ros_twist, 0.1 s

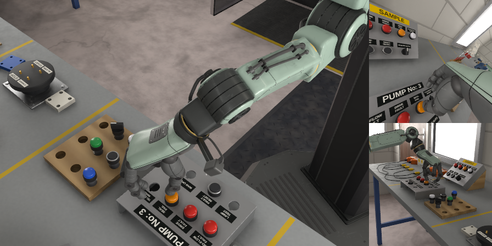R 643 127 86, -1 2 -100, 87 -50 -2, 35, tips 17 29 149, 31 82 150, 8 82 150, -14 48 80. Camera 773 553 723, -29 -64 -72, -91 41 0

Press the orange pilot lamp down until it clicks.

twist: {linear: {x: 0.001, y: -0.001, z: 0.067}, angular: {x: 0.00, y: 0.00, z: 0.00}}
gripper: {position: 0.032}
thumb: {thumb_x: 0.000, thumb_y: 0.000, thumb_z: 0.000}
index: {index_x: 0.000, index_y: 0.000, index_z: 0.000}
middle: {middle_x: 0.000, middle_y: 0.000, middle_z: 0.000}
ring: {ring_x: 0.000, ring_y: 0.000, ring_z: 0.000}
